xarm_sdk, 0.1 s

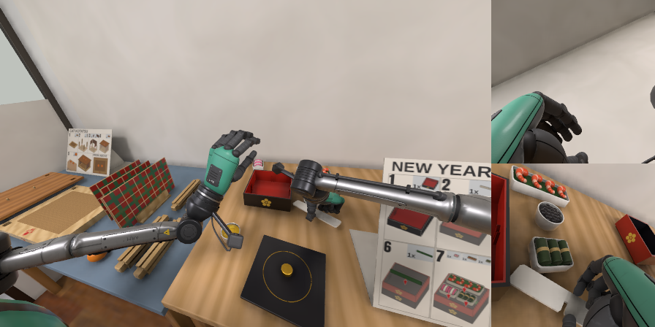R 587 0 35, 1 -1 -100, 86 -52 1, 14, tips 17 26 107, 17 66 108, 6 44 64, -10 42 57, -22 41 52. L 516 172 274, 96 -27 6, 11 16 -98, 22, tips 15 -28 124, 21 -65 126, 4 -65 125, -12 -66 122, -28 -68 109. Base. Head 23 19. Camera 177 37 436, 79 37 -49, 38 -92 -8
right.set_servo_cartesian([587.0, -0.2, 34.5, 179.2, 0.4, 59.0])
right.set_gripper_position(128)
right.move_thumb(17.2, 25.8, 107.1)
right.move_index(17.3, 66.2, 108.0)
right.move_middle(6.3, 44.3, 64.4)
right.move_ring(-9.7, 41.5, 57.3)
right.move_little(-21.7, 41.4, 51.7)
left.set_servo_cartesian([515.9, 171.6, 273.8, -86.5, 10.5, -104.8])
left.set_gripper_position(197)
left.move_thumb(14.7, -28.0, 124.4)
left.move_index(21.5, -65.4, 125.6)
left.move_middle(3.7, -65.2, 125.1)
left.move_ring(-12.4, -65.8, 121.7)
left.move_little(-27.9, -67.6, 109.3)
base.move(0.0, 0.0, 0.0)
head.move(23.0, 18.6)

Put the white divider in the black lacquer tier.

right.set_servo_cartesian([587.3, -0.2, 45.1, 179.2, 0.4, 59.0])
right.set_gripper_position(0)
right.move_thumb(16.8, 28.5, 105.5)
right.move_index(18.4, 61.7, 106.4)
right.move_middle(6.3, 44.3, 64.3)
right.move_ring(-9.8, 41.3, 57.6)
right.move_little(-21.1, 40.5, 52.3)
left.move_thumb(14.8, -27.3, 124.5)
left.move_index(21.5, -65.8, 125.6)
left.move_middle(3.7, -65.7, 124.8)
left.move_little(-28.0, -67.9, 109.3)
